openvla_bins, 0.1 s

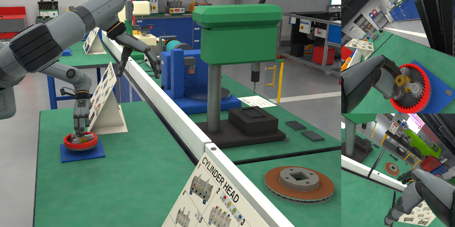R -102 -129 1251, 1 94 34, 100 -1 2, 96, tips 17 -13 122, 29 106 123, 6 107 125, -18 107 121. L -385 76 1685, 3 94 33, -13 -33 94, 30, tips 16 -23 124, 26 -71 125, 6 -68 124, -13 -41 57. Base. Camera 1559, -1 -94 -34

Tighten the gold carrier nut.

128 128 128 128 128 128 255 128 128 128 128 128 128 128 128 128 128 128 128 128 128 129 127 91 116 94 128 129 128 128 128 128 128 127 128 128 128 128 128 128 128
